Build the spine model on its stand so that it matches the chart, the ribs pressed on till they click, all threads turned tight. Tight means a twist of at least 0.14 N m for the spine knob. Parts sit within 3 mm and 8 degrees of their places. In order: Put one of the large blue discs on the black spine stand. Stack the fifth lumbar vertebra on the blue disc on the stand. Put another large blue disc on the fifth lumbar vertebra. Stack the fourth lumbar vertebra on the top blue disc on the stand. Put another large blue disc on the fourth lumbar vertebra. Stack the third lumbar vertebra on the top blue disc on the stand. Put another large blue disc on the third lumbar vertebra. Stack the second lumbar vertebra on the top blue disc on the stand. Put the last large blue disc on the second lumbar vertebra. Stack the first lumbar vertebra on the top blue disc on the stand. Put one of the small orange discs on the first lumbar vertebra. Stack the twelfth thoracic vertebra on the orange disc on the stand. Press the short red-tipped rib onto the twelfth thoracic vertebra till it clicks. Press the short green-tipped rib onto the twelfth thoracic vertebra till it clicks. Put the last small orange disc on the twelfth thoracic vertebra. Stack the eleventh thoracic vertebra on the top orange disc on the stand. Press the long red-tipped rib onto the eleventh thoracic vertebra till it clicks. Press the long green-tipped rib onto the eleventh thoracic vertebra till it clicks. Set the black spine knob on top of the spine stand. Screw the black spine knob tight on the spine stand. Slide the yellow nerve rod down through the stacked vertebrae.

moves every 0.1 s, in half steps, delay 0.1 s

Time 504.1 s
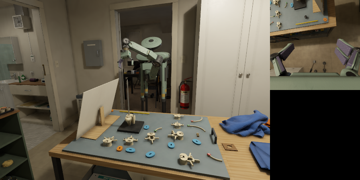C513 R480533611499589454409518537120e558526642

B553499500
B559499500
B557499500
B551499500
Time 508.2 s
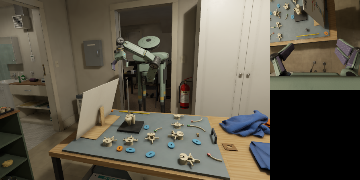C513 R469534576499589455409518537120e546526606

hold
hold
hold
hold
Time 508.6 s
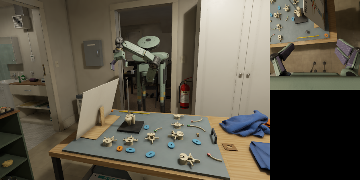C513 R468534575499589454409518537120e546526606

hold
hold
B499500500
B492500500
B479500500
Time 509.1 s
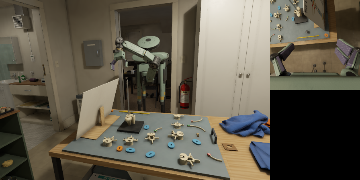C513 R468534575499589454409518537120e546526607

B463500500
B450500500
B442500500
B440500500
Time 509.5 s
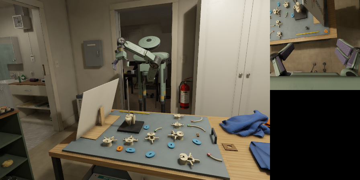C513 R473534590499589454409518537120e552526625

B445500500
B454500500
B469500500
B485500500
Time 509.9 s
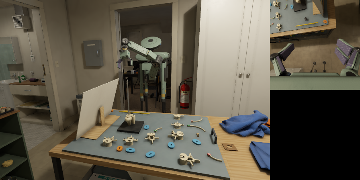C513 R479534611499589454409518537120e558526643

hold
hold
hold
hold
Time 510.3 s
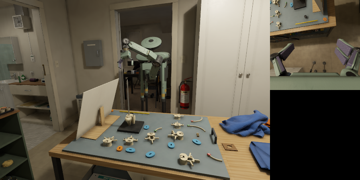C513 R480534612499589454409518537120e558526644

hold
hold
B500500500
B507500500
B520500500
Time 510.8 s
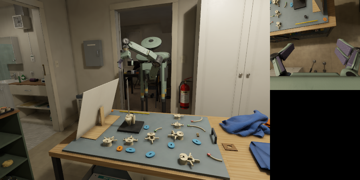C513 R480534613499589454409518537120e558526643

B536500500
B549499501
B557499501
B560499501
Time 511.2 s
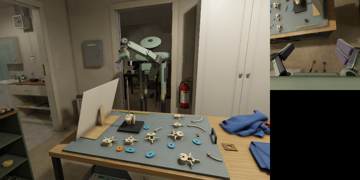C513 R475534598499589454409518537120e552526626

B556499500
B546500500
B532500500
B515500500
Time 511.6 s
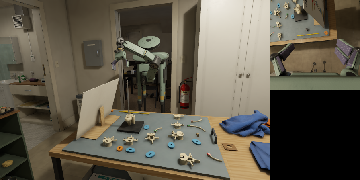C513 R469535576499589455409518537120e546526607

hold
hold
hold
hold
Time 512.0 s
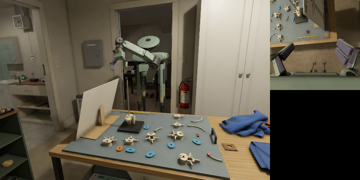C513 R468534575499589454409518537120e546526607

hold
hold
B500500500
B493500500
B480500500
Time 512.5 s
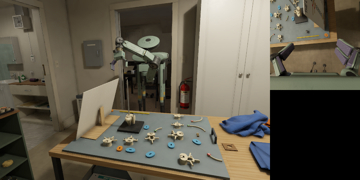C513 R468534575499589454409518537120e546526607

B464500500
B451500500
B443500500
B441500500
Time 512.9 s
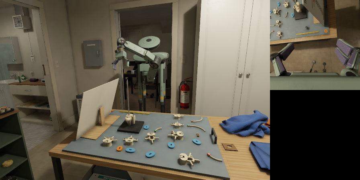C513 R473534590499589454409518537120e552526625

B444500500
B453500500
B466500500
B482500500
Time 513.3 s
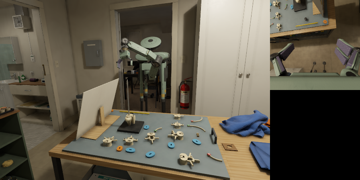C513 R479534609499589454409518537120e556526641

hold
hold
hold
hold
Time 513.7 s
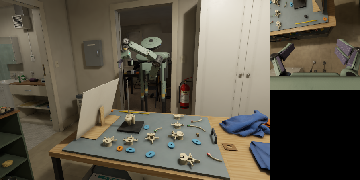C513 R480534613499589454409518537120e558526645

hold
hold
hold
B506500500
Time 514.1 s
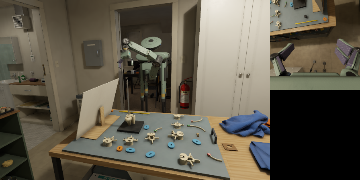C513 R480534613499589454409518537120e558526645

B518500500
B534500500
B548500500
B557499501
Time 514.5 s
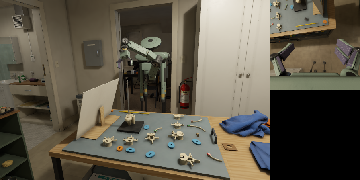C513 R476534602499589454409518537120e554526633

B560499501
B558499501
B547500500
B534500500
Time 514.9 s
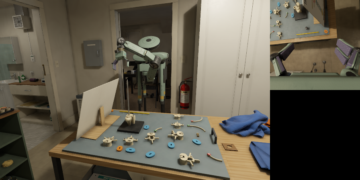C513 R470535578499589455409518537120e547526611

B518500500
hold
hold
hold
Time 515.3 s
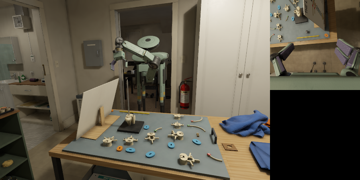C513 R468534575499589454409518537120e546526607

hold
hold
hold
hold
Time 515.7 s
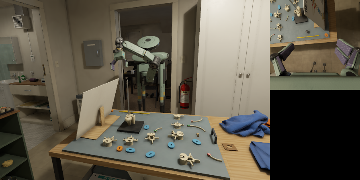C513 R468534575499589454409518537120e546526607

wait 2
B495500500
B483500500
B467500500
B453500500
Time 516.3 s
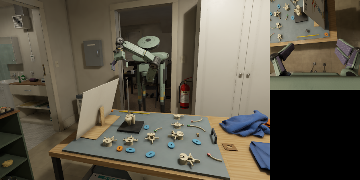C513 R470535580499589455409518537120e548526613

B444500500
B442500500
B444500500
B451500500
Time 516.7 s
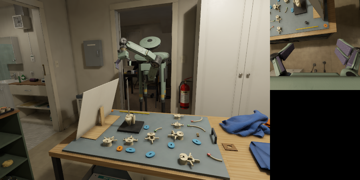C513 R476534601499589454409518537120e553526630

B464500500
B480500500
hold
hold
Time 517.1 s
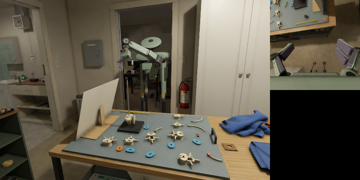C513 R480534614499589454409518537120e558526645

hold
hold
hold
hold
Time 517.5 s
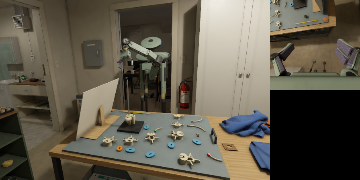C513 R480534613499589454409518537120e558526645

hold
B504500500
B515500500
B530500500
B545500500
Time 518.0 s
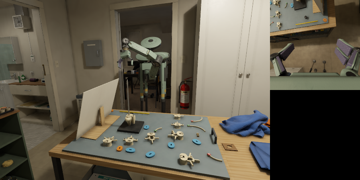C513 R478534608499589454409518537120e556526639

B555500500
B559500500
B557500500
B551500500
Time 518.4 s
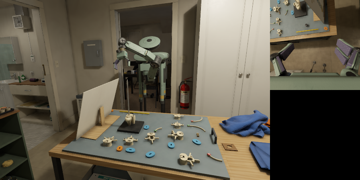C513 R472534588499589454409518537120e551526623

B539500500
B522500500
hold
hold
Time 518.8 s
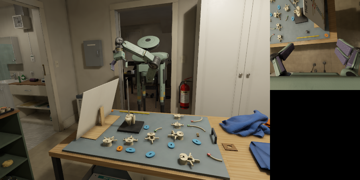C513 R468534574499589455409518537120e546526606

hold
hold
hold
hold
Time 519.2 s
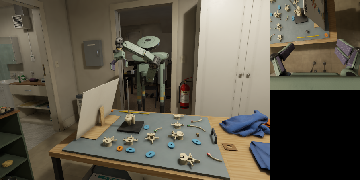C513 R468534575499589454409518537120e546526607

hold
B497500500
B488500500
B473500500
B457500500
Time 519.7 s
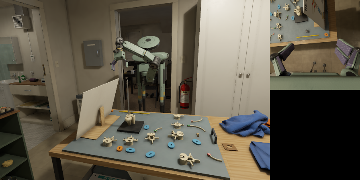C513 R470535579499589455409518537120e548526611

B445500500
B440500500
B442500500
B448500500
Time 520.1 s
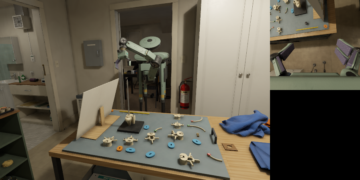C513 R477534602499589454409518537120e554526634

B460500500
B475500500
hold
hold
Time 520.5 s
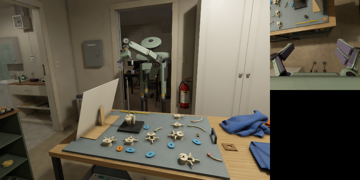C513 R480534614499589454409518537120e558526645

hold
hold
hold
hold
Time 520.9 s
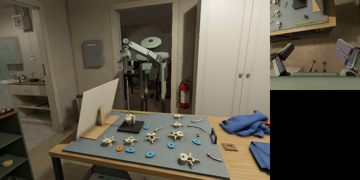C513 R480534613499589454409518537120e558526645

hold
B502500500
B511500500
B526500500
B541500500
